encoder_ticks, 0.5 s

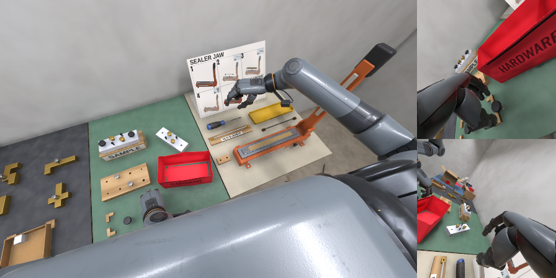R joints 2 64 -7 112 112 -54 -57, 504 -241 236, 16 37 -92, 36 84 40, 24, tips 16 19 123, 26 73 125, 6 44 75, -13 40 67. L joints 15 54 -98 132 -24 -100 106, 244 146 69, -4 21 -98, -98 -20 0, 44, tips 17 -17 124, 26 -77 125, 6 -77 125, -13 -40 66. Torso joints 800. Base. Camera 114 -19 718, 48 -14 -87, -28 -96 0
2069,2779,1973,3328,3320,1433,1399,24,16,19,123,26,73,125,6,44,75,-13,40,67,2214,2661,932,3552,1776,908,3253,44,17,-17,124,26,-77,125,6,-77,125,-13,-40,66,800,0,0,2048

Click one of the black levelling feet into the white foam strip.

2069,2780,1973,3328,3319,1433,1400,23,16,19,124,26,74,125,6,44,75,-13,40,67,2214,2645,935,3513,1786,929,3267,43,17,-17,124,26,-77,124,6,-77,125,-13,-40,66,800,0,0,2048
